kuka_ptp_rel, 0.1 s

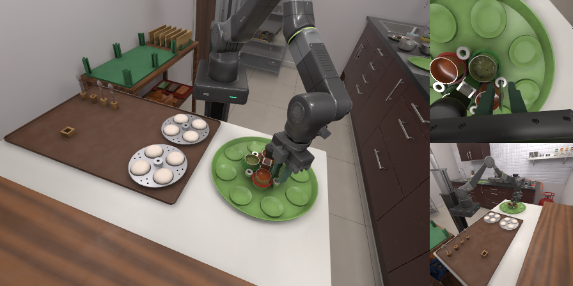R joints -22 58 61 0 61 84, 671 176 70, 0 0 -100, 89 46 0, 22. Torso joints 423. Base. Camera 1092 -43 552, -74 4 -67, -4 99 10

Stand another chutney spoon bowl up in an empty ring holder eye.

PTP_REL {A1 -0.03, A2 -0.54, A3 -0.10, A4 0.00, A5 0.64, A6 0.03}
